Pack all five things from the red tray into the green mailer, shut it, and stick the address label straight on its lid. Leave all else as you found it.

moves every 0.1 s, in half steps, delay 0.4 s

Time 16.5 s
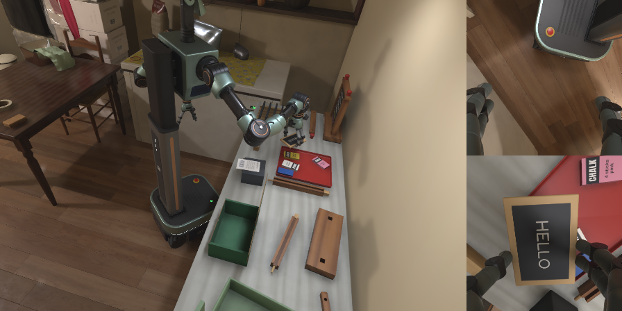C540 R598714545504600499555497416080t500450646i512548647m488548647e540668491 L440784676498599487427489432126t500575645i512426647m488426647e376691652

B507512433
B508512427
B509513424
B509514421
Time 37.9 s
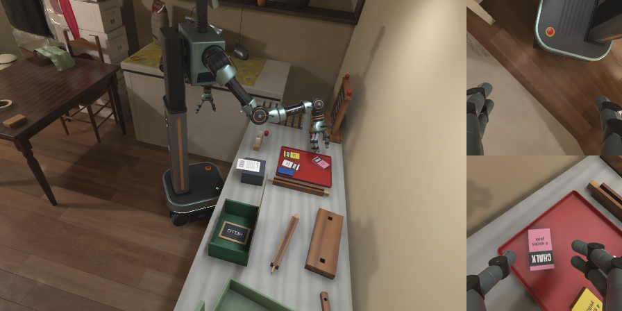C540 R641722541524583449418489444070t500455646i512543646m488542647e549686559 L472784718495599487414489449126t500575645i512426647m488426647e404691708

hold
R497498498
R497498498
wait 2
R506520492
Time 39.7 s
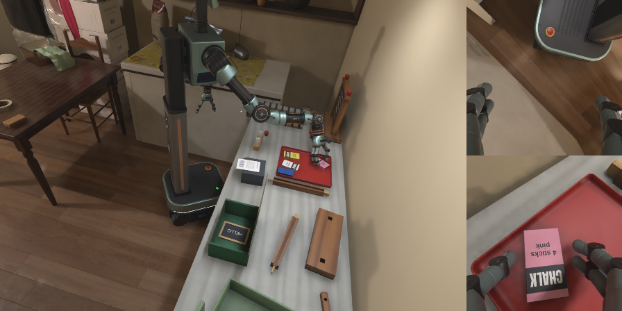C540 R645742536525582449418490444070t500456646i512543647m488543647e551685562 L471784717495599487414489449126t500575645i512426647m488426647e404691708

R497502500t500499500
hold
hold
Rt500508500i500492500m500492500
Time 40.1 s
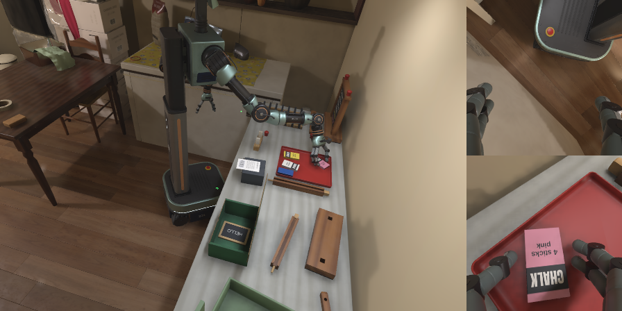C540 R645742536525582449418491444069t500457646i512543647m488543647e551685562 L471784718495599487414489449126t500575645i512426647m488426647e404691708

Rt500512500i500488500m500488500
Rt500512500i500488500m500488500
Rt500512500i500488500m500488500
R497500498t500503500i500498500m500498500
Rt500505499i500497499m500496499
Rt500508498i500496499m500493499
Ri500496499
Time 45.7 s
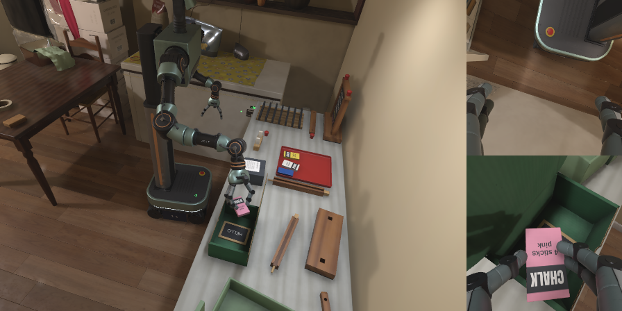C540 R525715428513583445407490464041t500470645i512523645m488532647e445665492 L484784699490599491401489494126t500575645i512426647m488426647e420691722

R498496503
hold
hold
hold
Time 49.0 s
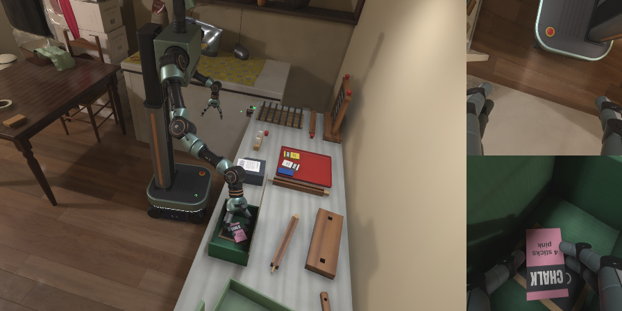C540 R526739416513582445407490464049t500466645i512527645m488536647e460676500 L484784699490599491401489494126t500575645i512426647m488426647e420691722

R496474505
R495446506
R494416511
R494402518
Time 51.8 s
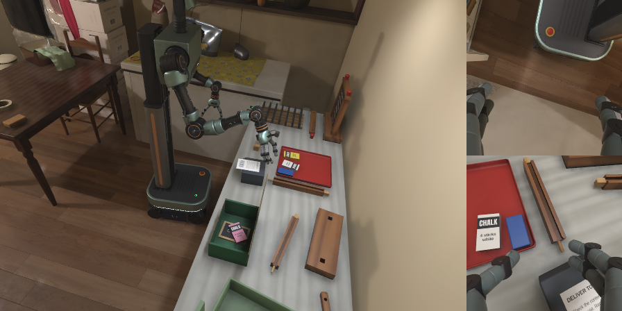C540 R571719514543583464449489415062t500460645i512539646m488539647e471701541 L484784700490599491401489494126t500575645i512426647m488426647e420691722

R566506585500480497500
R563506580501482498500
R552504564500486500500
R536504545500490500500
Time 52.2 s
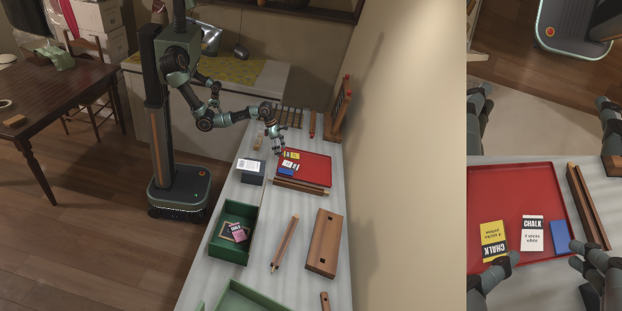C540 R585721532548583470462489408062t500460645i512539646m488539647e481699557 L484784700490599491401489494126t500575645i512426647m488426647e420691722

R519500524501494498500
R504500508
hold
hold
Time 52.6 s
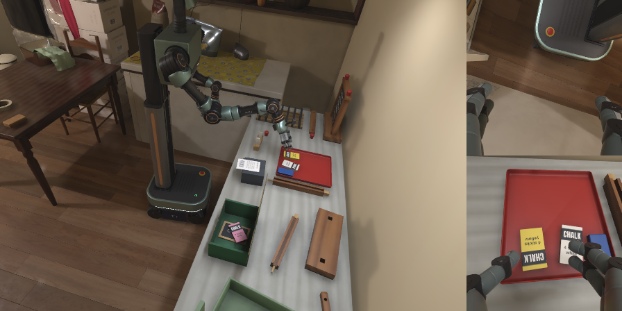C540 R598722548551582476473489405062t500460645i512539646m488539647e490694567 L484784700490599491401489494126t500575645i512426647m488426647e420691722

hold
hold
R498500496
hold
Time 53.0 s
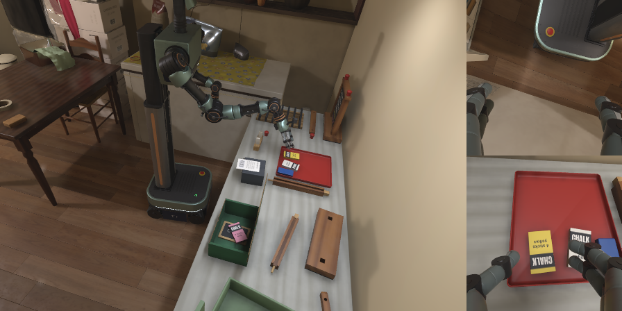C540 R600723550552582477474489404062t500460645i512539646m488539647e492692569 L484784700490599491401489494126t500575645i512426647m488426647e420691722

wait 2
R507520498t500496500i500504500m500504499
R515542496
R522556494500498500500
R522558494
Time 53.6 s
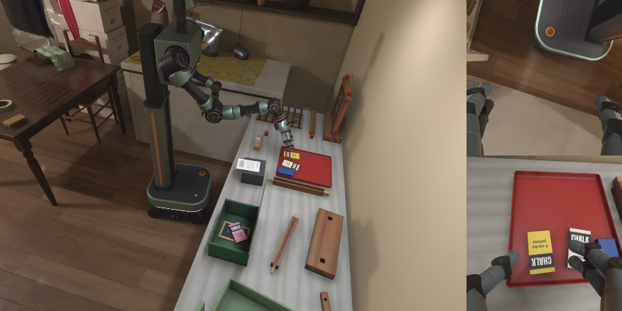C540 R600723550552582477474490404062t500460645i512539646m488539647e492693568 L484784700490599491401489494126t500575645i512426647m488426647e420691722

R514552495
R507540498
R501532498
R498524499
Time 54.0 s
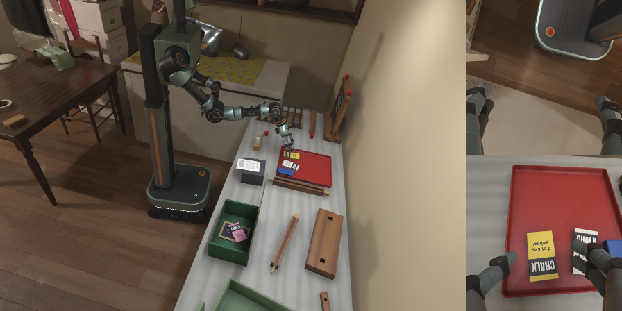C540 R603731549552582477475489404069t500456645i512542646m488543646e493691567 L484784700490599491401489494126t500575645i512426647m488426647e420691722

R496514499
R497504500
hold
hold
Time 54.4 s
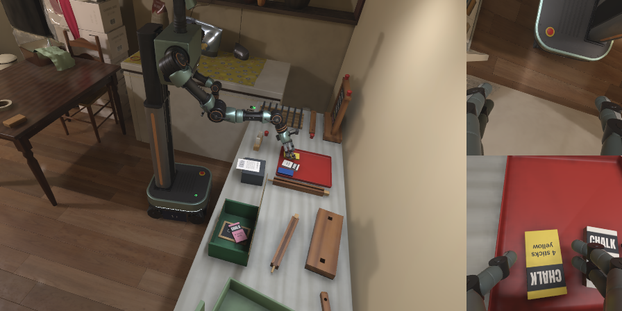C540 R605740549552582477475489404070t500456645i512542646m488543646e495690566 L484784700490599491401489494126t500575645i512426647m488426647e420691722

Rt500504500i500496500m500495500
Rt500512500i500488500m500488500
Rt500512500m500488500
Rt500512500i500488500m500488500
Rt500501500i500499500m500499500
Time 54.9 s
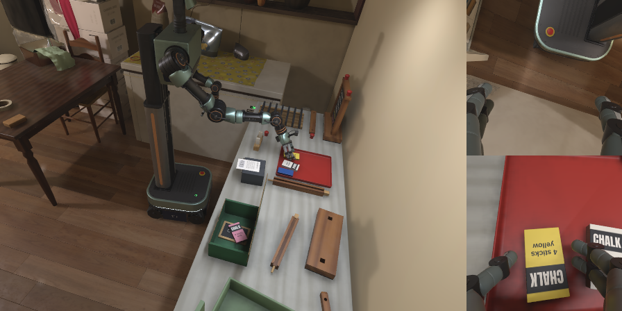C540 R605742549553582478475490404069t500456645i512542646m488543646e495690566 L484784700490599491401489494126t500575645i512426647m488426647e420691722

Rt500504500i500497500m500497500
Rt500507498i500496499m500495499
Rt500509498m500493499
R497500498t500509498i500494499m500492499
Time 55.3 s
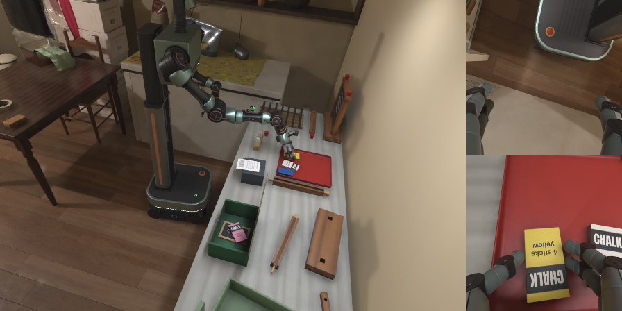C540 R605742549553582478475490404048t500467645i512531646m488532646e495690566 L484784700490599491401489494126t500575645i512426647m488426647e420691722

R497490498m500491499
R497474498t500508499m500490499
R498452499i500498500m500489498
R497434498i500498500
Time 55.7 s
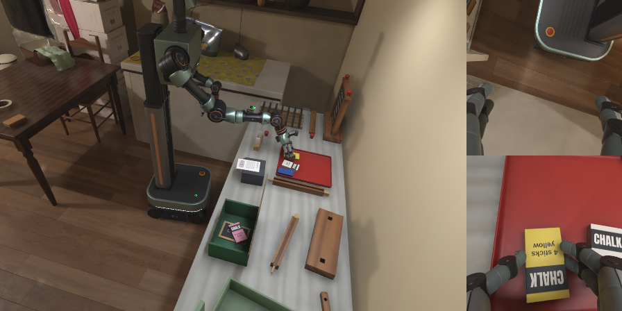C540 R605742549553582478475490404043t500469645i512527646m488532646e495690566 L484784700490599491401489494126t500575645i512426647m488426647e420691722

R490424490500504500500
R478422479500508500500
R458444456500514500500
R441464433500520500500
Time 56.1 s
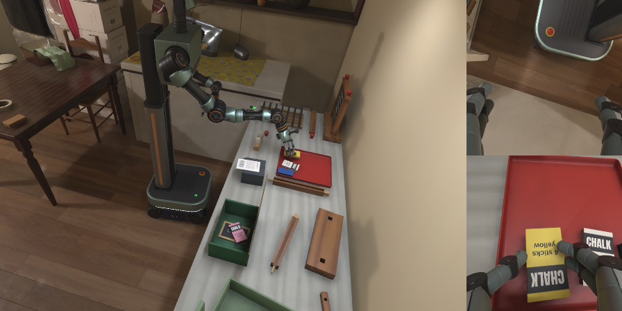C540 R605736549552582478475490404041t500470645i512524645m488533647e495690566 L484784700490599491401489494126t500575645i512426647m488426647e420691722

R431480423500526500500
R429486421500526500500
R429490419500528500500
R429490419500528500500
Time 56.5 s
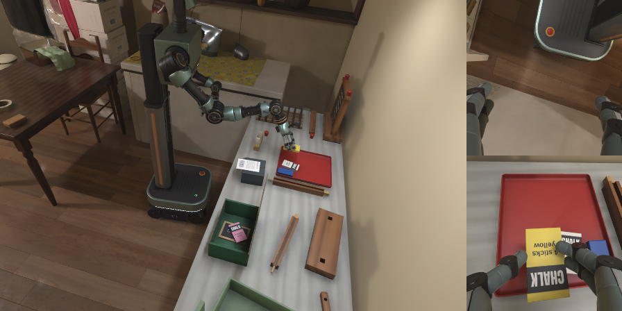C540 R599722542550582474468490406040t500470645i512522645m488532647e493691565 L484784700490599491401489494126t500575645i512426647m488426647e420691722

R427490420500528500500
R426490419499528502500
R427490417499528502500
R430490420500526500500
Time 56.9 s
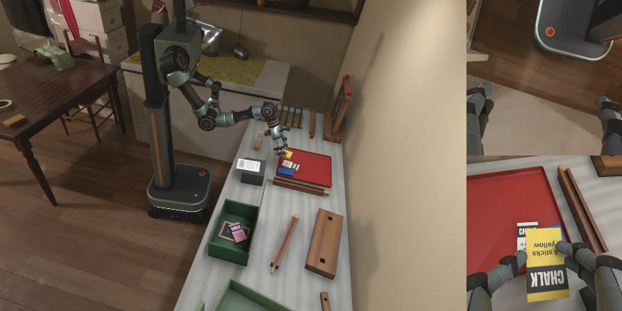C540 R584720525545582465450490414040t500470645i512522645m488532647e484697556 L484784700490599491401489494126t500575645i512426647m488426647e420691722

R429490419500528500500
R427490420500528500500
R427490420500528500500
R429488421500526500500
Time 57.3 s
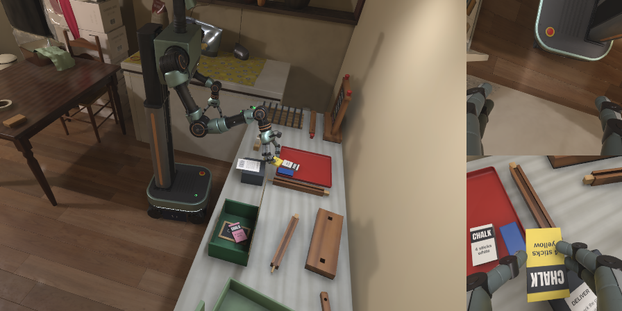C540 R569718508536582456434490426040t500470645i512522645m488532647e475700544 L484784700490599491401489494126t500575645i512426647m488426647e420691722

R430488420499526502500
R433490417500526503500
R438492413502522501500
R442492411500520500500
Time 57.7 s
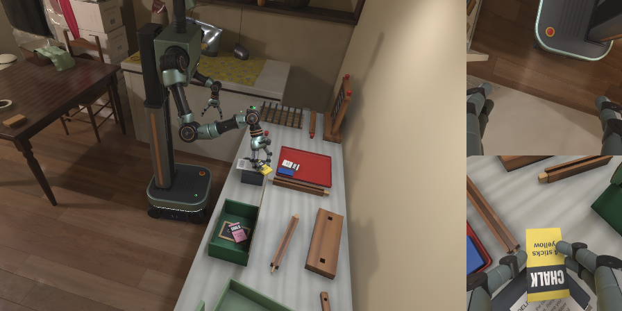C540 R553716490527582450420490441040t500470645i512522645m488532647e465698527 L484784700490599491401489494126t500575645i512426647m488426647e420691722

R447492405500516500500
R454494402500512500500
R462496401500508500500
R467498397500506500500
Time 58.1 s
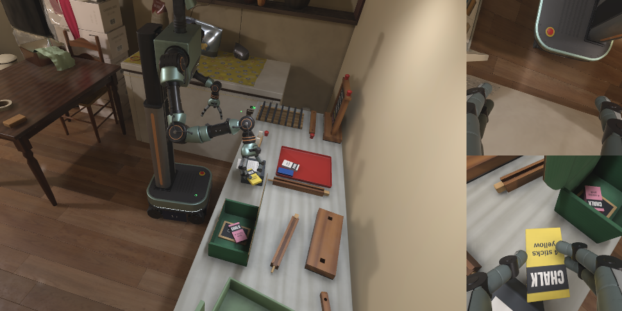C540 R540715472518582446411490455040t500470645i512522645m488532647e454688510 L484784699490599491401489494126t500575645i512426647m488426647e420691722

R476498396500504500500
R477498395
R481498396
R482500401
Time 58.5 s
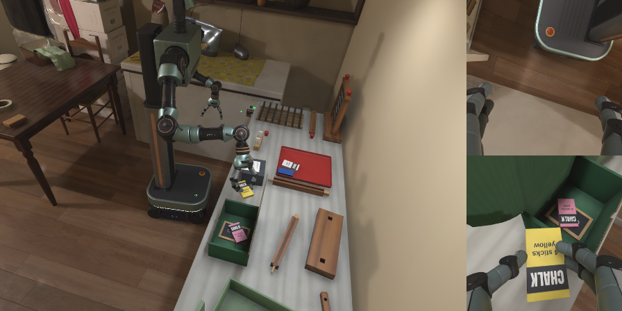C540 R530714451513583445408490463040t500470645i512522645m488532647e445674496 L484784699490599491401489494126t500575645i512426647m488426647e420691722

R485500421
R488498446
R495498474
hold
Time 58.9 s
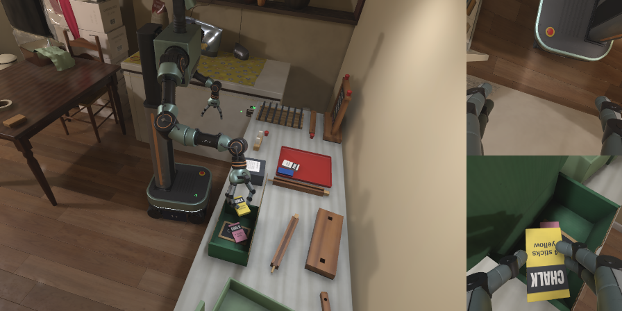C540 R526715429512583445407490464040t500470645i512522645m488532647e445667492 L484784699490599491401489494126t500575645i512426647m488426647e420691722

hold
R498496503
R498500503498500499500
R500520500
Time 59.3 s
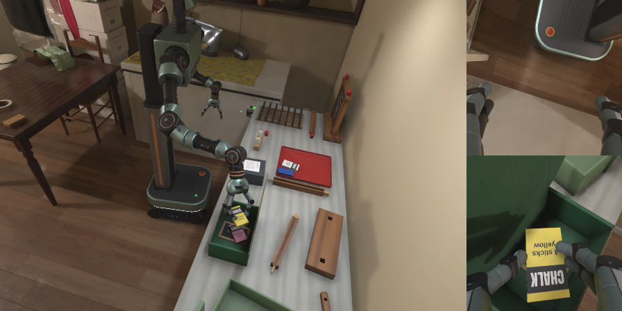C540 R524715418512583445407490464040t500470645i512522645m488532647e449666492 L484783699490599491401489494126t500575645i512426647m488426647e420691722

R502544497
R505560494
R506564495498500499500
R504556498
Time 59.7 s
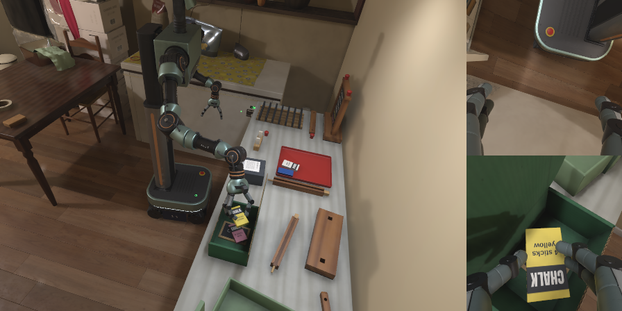C540 R524716418512582444407490464040t500470645i512522645m488532647e449666492 L484784699490599491401489494126t500575645i512426647m488426647e420691722

R501544498
R500534497
R500524497
R500514500
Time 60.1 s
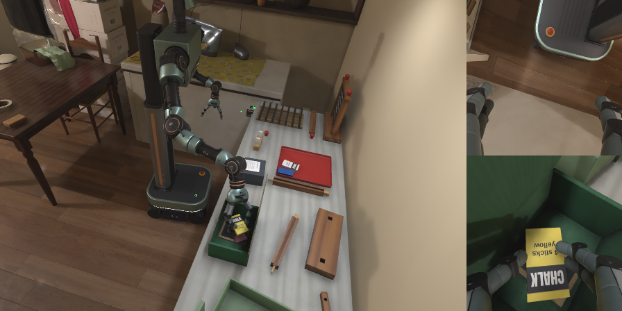C540 R526729417513582444407490464040t500470645i512522645m488532647e454672496 L484784699490599491401489494126t500575645i512426647m488426647e420691722

Rm500488498
hold
hold
hold
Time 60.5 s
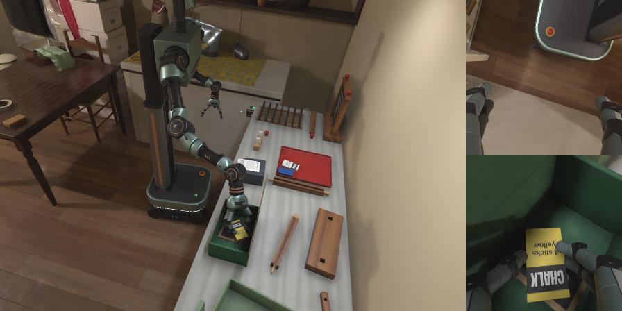C540 R526736416513582444407490464040t500470645i512522645m488532647e458675499 L484784699490599491401489494126t500575645i512426647m488426647e420691722

hold
R496496505
R496494505
hold
R499496502
hold
Rt500506499m500490498
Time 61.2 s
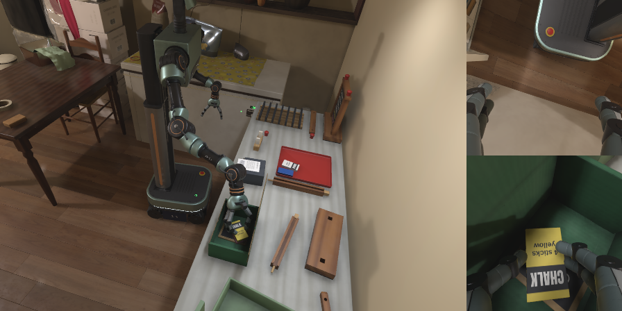C540 R526736416513582444407490464040t500470645i512522645m488532647e458675500 L484784699490599491401489494126t500575645i512426647m488426647e420691722

Rt500502500m500496500
Rt500499500i500501500m500501500
Rt500498500i500502500m500502500
Rt500497500i500504500m500503500
Rt500496500i500505500m500504500
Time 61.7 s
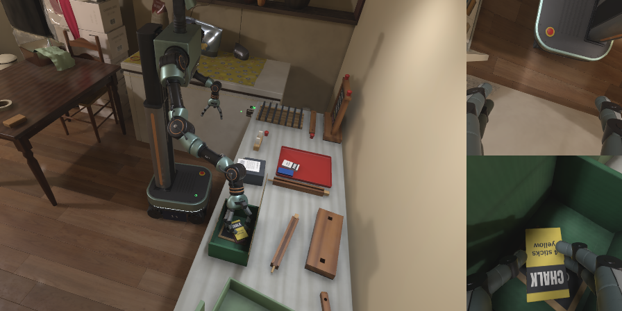C540 R526736416513582444407490464041t500469645i512522645m488532647e458675500 L484784699490599491401489494126t500575645i512426647m488426647e420691722

Rt500492500i500514501m500508500
Ri500513501m500505500
Ri500511501
hold
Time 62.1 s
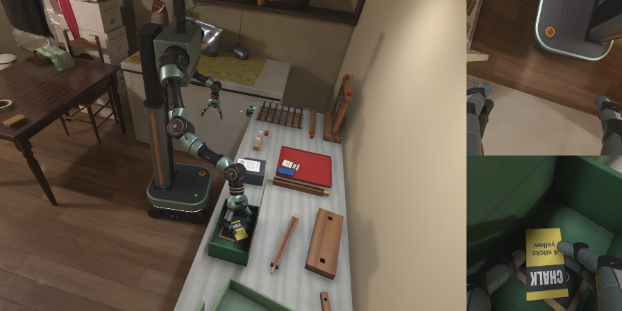C540 R526736416513582444407490464046t500467646i512525645m488535647e458675500 L484784699490599491401489494126t500575645i512426647m488426647e420691722

R498494503
R496476505
R495452506
R493426510
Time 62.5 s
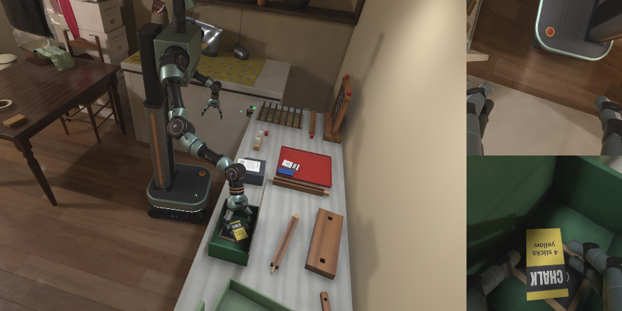C540 R526736416513582444407490464062t500460646i512538647m488540647e458675500 L484784699490599491401489494126t500575645i512426647m488426647e420691722

R493410520
R497416543500496500500
R503440570500492500500
R506464592500490500500
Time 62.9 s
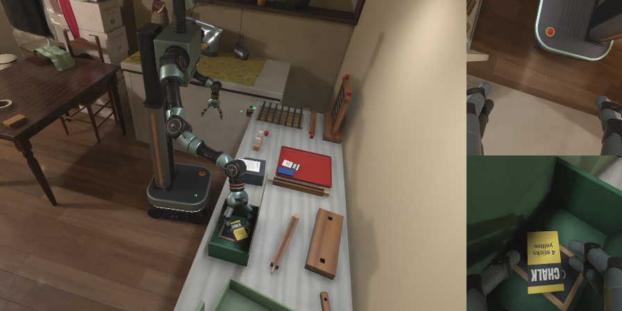C540 R526730417513582444407490464063t500460646i512539647m488540647e455674498 L484784699490599491401489494126t500575645i512426647m488426647e420691722

R509486604502488501500
R511496608503486500500
R514498608501484498500
R518498606500484500500
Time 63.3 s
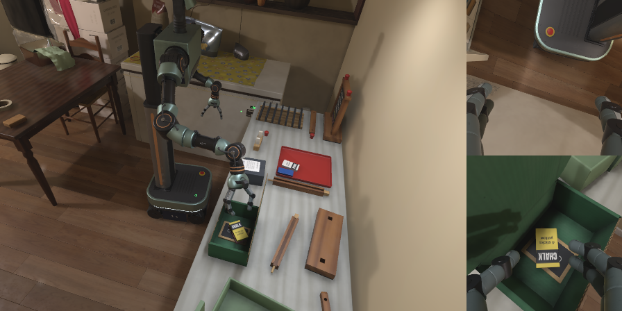C540 R526715428515581444409490461063t500460646i512539647m488540647e445666492 L484784699490599491401489494126t500575645i512426647m488426647e420691722

R524498604500486500500
R534500601502486501500
R542502597502484501500
R548502592500484500500
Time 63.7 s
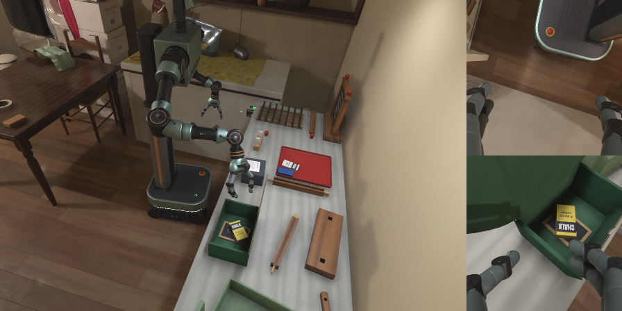C540 R529714450521581446413490451063t500460646i512539647m488540647e438662490 L484784699490599491401489494126t500575645i512426647m488426647e420691722

R553504590500484500500
R561506586500484500500
R566508582500484500500
R567508578500486500500
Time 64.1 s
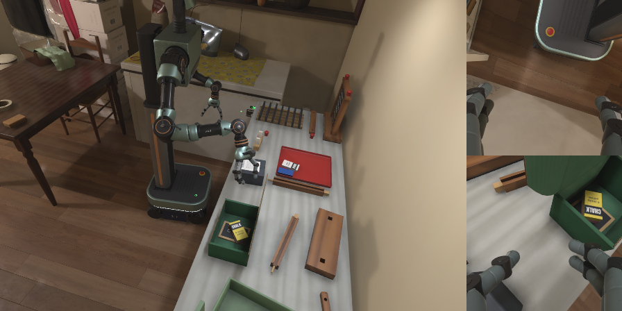C540 R537715471526582449419490442063t500460646i512539647m488540647e442676498 L484784699490599491401489494126t500575645i512426647m488426647e420692722

R569508577500486500500
R571508576500484497500
R571508576500484497500
R571508579500484500500
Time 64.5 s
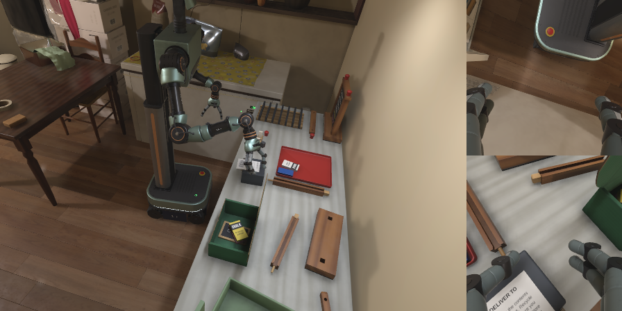C540 R550716489532582452426489433063t500460646i512539647m488540647e455693516 L484784699490599491401489494126t500575645i512426647m488426647e420691722

R569508577500484500500
R569508577500484500500
R569508577500484500500
R571508576501484498500
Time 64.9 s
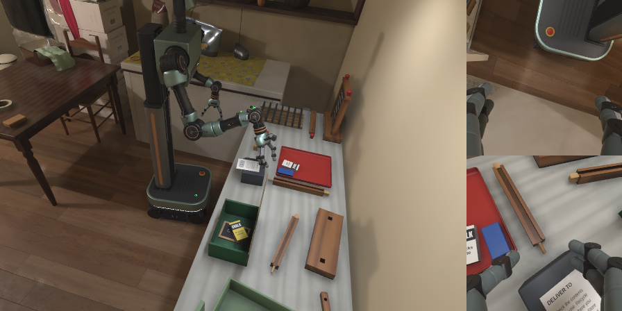C540 R566718505537582456434490425063t500460646i512539647m488540647e469700536 L484784700490599491401489494126t500575645i512426647m488426647e420691722

R566508572501484498500
R554506558498488499500
R540504543498492499500
R520502523501494498500
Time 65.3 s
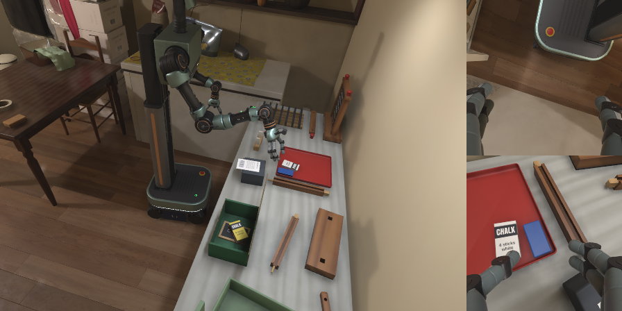C540 R581720521541582461443489418063t500460646i512539647m488540647e481699552 L484784700490599491401489494126t500575645i512426647m488426647e420691722

R504498508
hold
R497498498
hold
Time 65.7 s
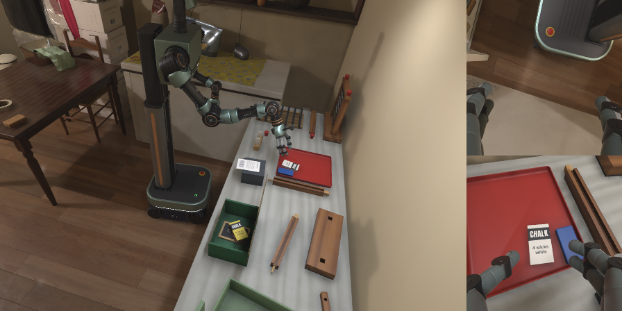C540 R592722533544582463450489414063t500460646i512539647m488540647e489695562 L484784700490599491401489494126t500575645i512426647m488426647e420691722

hold
R497500498
R498500496
R498500496
hold
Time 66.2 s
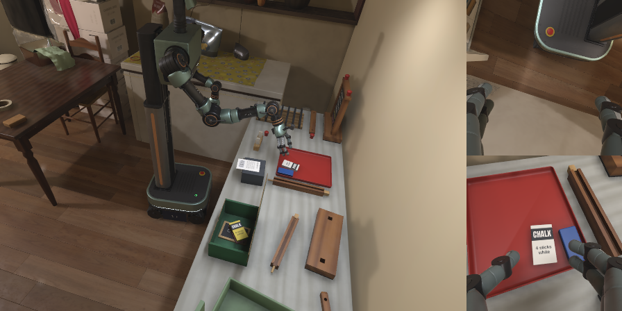C540 R592722533545582464451490414063t500460646i512539647m488540647e489694562 L484784700490599491401489494126t500575645i512426647m488426647e420691722

hold
R506516495
R513536490
R518548486
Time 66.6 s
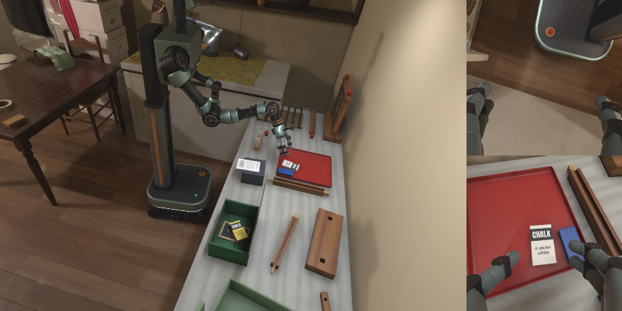C540 R592722533545582464451490414063t500460646i512539647m488540647e489694562 L484784700490599491401489494126t500575645i512426647m488426647e420691722

R520550487502498501500
R516548489
R510542490
R504534495
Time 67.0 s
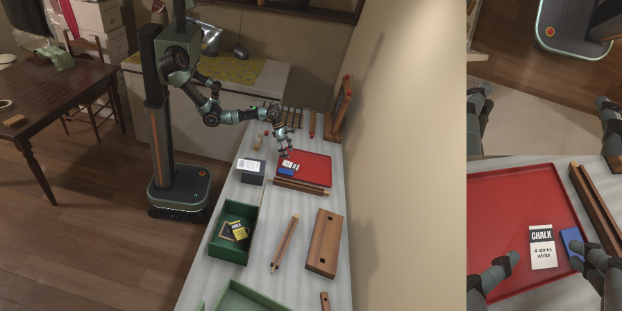C540 R594728532545582464451489414063t500460646i512539647m488540647e490694561 L484784700490599491401489494126t500575645i512426647m488426647e420691722

R500526500
R499520502
R499518504
hold
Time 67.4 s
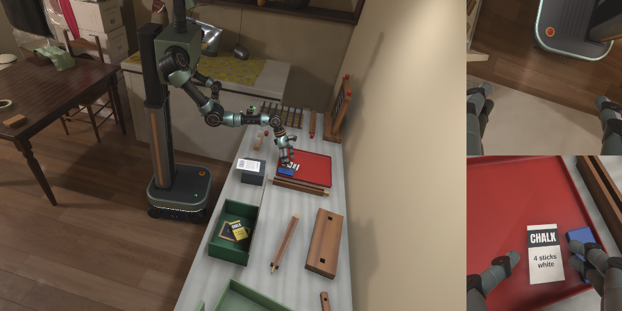C540 R598738529544583465451490413063t500460646i512539647m488540647e492692559 L484784700490599491401489494126t500575645i512426647m488426647e420691722

R499502502
hold
hold
Rt500504500i500496500m500496499
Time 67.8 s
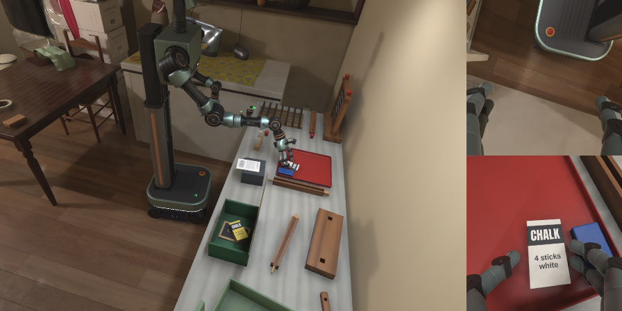C540 R598742530545582465452490413062t500460645i512539647m488540647e493692559 L484784700490599491401489494126t500575645i512426647m488426647e420691722

Rt500512500i500488500m500488499
Ri500488500m500488500
Rt500507500i500494500m500493500
Rt500502499m500498499
Rt500505499i500498499m500496499
Rt500507498i500496499m500494499
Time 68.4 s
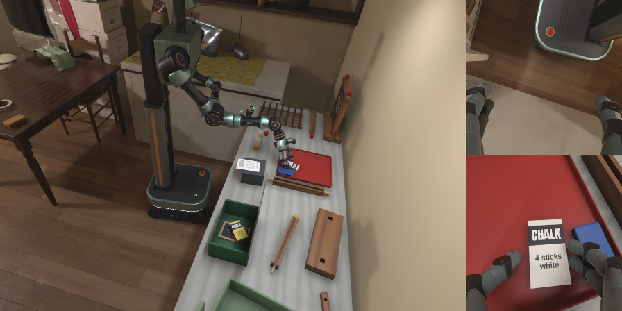C540 R598742530545582466452490413056t500463645i512536647m488537646e493692559 L484784700490599491401489494126t500575645i512426647m488426647e420691722

R497488498
R497474498t500509498i500495499m500491499
R498452499m500490498
R497434498
R489422492500504500500t500507499i500498500m500489498
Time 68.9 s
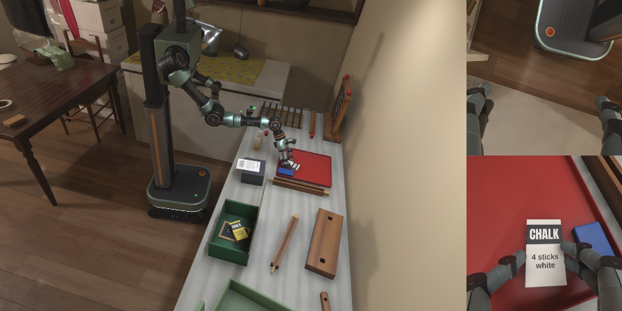C540 R598742530545582465452490413044t500469645i512527646m488532646e493692559 L484784700490599491401489494126t500575645i512426647m488426647e420691722

R477422478500508500500
R453440457500514500500
R433464439500518500500
R420480427500522500500
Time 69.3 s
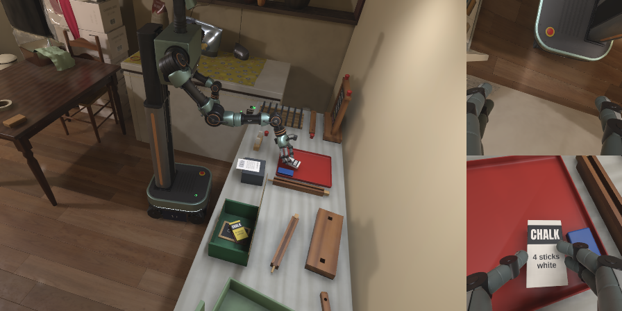C540 R598734530545582465452490413040t500471645i512523645m488533647e493692559 L484784700490599491401489494126t500575645i512426647m488426647e420691722

R419486424500524500500
R421490425500524500500
R418488426500526500500
R418488426499526502500
